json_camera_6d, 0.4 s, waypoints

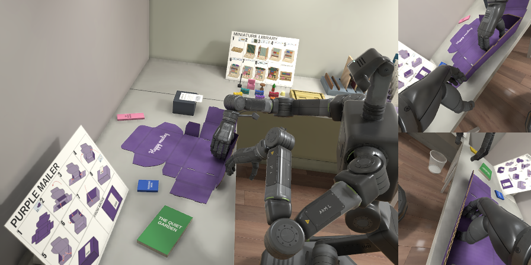R 108 90 1430, -9 83 55, -36 49 -79, 44, tips 15 17 125, 21 76 125, 4 76 125, -12 77 121, -28 79 109. L 156 147 1206, -7 83 55, 87 32 -37, 57, tips 15 -11 125, 21 -83 125, 4 -83 126, -12 -84 122, -27 -83 110. Base. Camera 1658, 9 -83 -56
{"right": {"position": [0.108, 0.090, 1.430], "rotation": [0.927, 0.273, -0.256, -0.363, 0.489, -0.793], "gripper": 0.044, "thumb": [0.015, 0.017, 0.125], "index": [0.021, 0.076, 0.125], "middle": [0.004, 0.076, 0.125], "ring": [-0.012, 0.077, 0.121], "little": [-0.028, 0.079, 0.109]}, "left": {"position": [0.156, 0.147, 1.206], "rotation": [0.486, -0.453, 0.747, 0.871, 0.323, -0.371], "gripper": 0.057, "thumb": [0.015, -0.011, 0.125], "index": [0.021, -0.083, 0.125], "middle": [0.004, -0.083, 0.126], "ring": [-0.012, -0.084, 0.122], "little": [-0.027, -0.083, 0.110]}, "base": [0.000, 0.000, 0.000]}

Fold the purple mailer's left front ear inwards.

{"right": {"position": [0.109, 0.100, 1.434], "rotation": [0.929, 0.267, -0.258, -0.361, 0.492, -0.792], "gripper": 0.043, "thumb": [0.016, 0.019, 0.125], "index": [0.021, 0.075, 0.125], "middle": [0.004, 0.076, 0.125], "ring": [-0.012, 0.076, 0.122], "little": [-0.028, 0.079, 0.109]}, "left": {"position": [0.123, 0.178, 1.227], "rotation": [0.486, -0.452, 0.748, 0.859, 0.403, -0.315], "gripper": 0.059, "thumb": [0.015, -0.010, 0.125], "index": [0.021, -0.084, 0.125], "middle": [0.004, -0.083, 0.125], "ring": [-0.012, -0.085, 0.122], "little": [-0.028, -0.086, 0.110]}, "base": [0.000, 0.000, 0.000]}
